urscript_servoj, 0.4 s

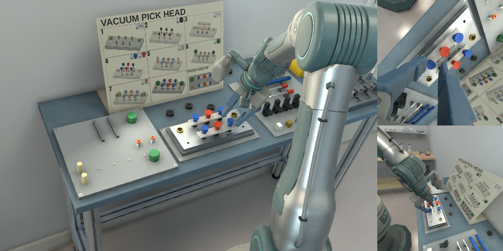R joints 32 18 114 26 40 12, 503 -210 82, 29 15 -94, 84 44 33, 29. Torso joints 104. Camera -151 403 824, 60 -44 -67, -51 -86 11
servoj([0.5520, 0.3183, 1.9941, 0.4492, 0.6986, 0.2057])
rq_move(174)
set_torso([0.104])

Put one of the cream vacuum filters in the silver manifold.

servoj([0.3938, 0.2480, 2.0245, 0.3990, 0.7539, 0.2228])
